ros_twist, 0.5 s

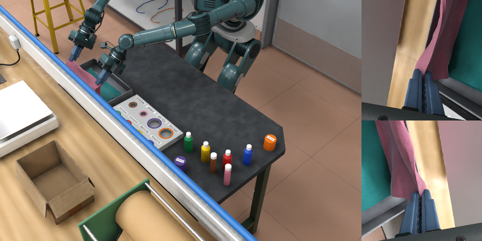R 755 -154 120, 70 9 -71, 71 1 70, 3. L 752 61 117, 70 -10 -71, -71 0 -70, 3. Base. Camera 1345 1301 1212, -45 -55 -71, -76 65 -1

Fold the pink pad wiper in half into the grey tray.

right_twist: {linear: {x: -0.056, y: -0.001, z: -0.054}, angular: {x: 0.01, y: 0.03, z: -0.01}}
right_gripper: {position: 0.005}
left_twist: {linear: {x: -0.056, y: 0.002, z: -0.056}, angular: {x: 0.00, y: 0.04, z: 0.00}}
left_gripper: {position: 0.005}
cmd_vel: {linear: {x: 0.000, y: 0.000}, angular: {z: 0.000}}
